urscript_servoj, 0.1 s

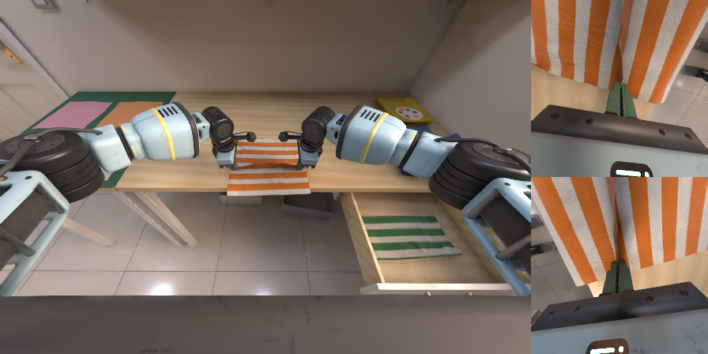R joints 105 23 -91 72 77 -72 -40, 628 -127 815, 16 7 -98, 99 0 16, 2. L joints 109 20 -98 69 82 -69 -40, 629 115 813, 15 -7 -99, -99 1 -15, 2. Torso joints 404. Base. Head 0 52. Camera 190 0 1303, 62 0 -78, 0 -100 0
servoj([1.8370, 0.3985, -1.5892, 1.2488, 1.3477, -1.2618, -0.6999]) # right
rq_move(251) # right
servoj([1.8990, 0.3567, -1.7050, 1.2118, 1.4372, -1.2014, -0.6941]) # left
rq_move(251) # left
set_torso([0.404])
set_base([0.000, 0.000, 0.0000])
set_head([-0.0004, 0.8992])

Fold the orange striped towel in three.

servoj([1.8368, 0.4000, -1.5892, 1.2524, 1.3481, -1.2631, -0.6976]) # right
rq_move(255) # right
servoj([1.8974, 0.3483, -1.7018, 1.1910, 1.4418, -1.2032, -0.7076]) # left
rq_move(255) # left
